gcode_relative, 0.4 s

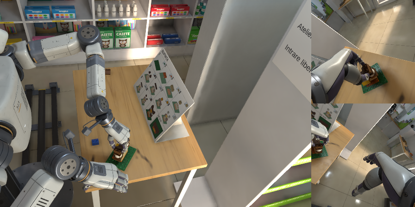R 390 -345 267, 0 0 -100, 100 0 0, 96, tips 15 -12 123, 21 106 124, 4 106 125, -13 107 122, -28 104 102. L 470 -128 116, 1 0 -100, -79 61 -1, 15, tips 15 -26 124, 16 -66 125, 7 -45 63, -10 -43 56, -22 -42 51. Base. Camera 364 -708 1035, 26 64 -72, 96 -25 12

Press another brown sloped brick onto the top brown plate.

T2 G91 G1 X0.6 Y2.2 Z-3.5 A0.3 B0.4 C-0.1 S0.5
